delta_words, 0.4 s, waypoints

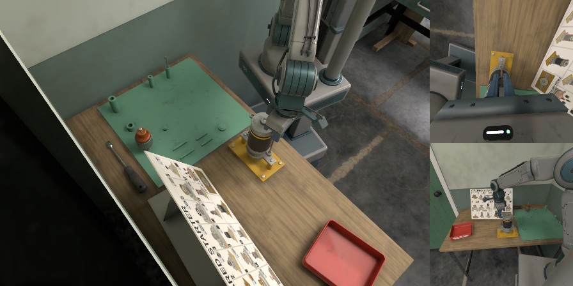R 181 728 467, 0 100 0, -63 0 -78, 9. Camera 910, 1 86 52, 100 -1 0

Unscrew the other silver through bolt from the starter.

R right 1 away 1 ccw 16 open 15
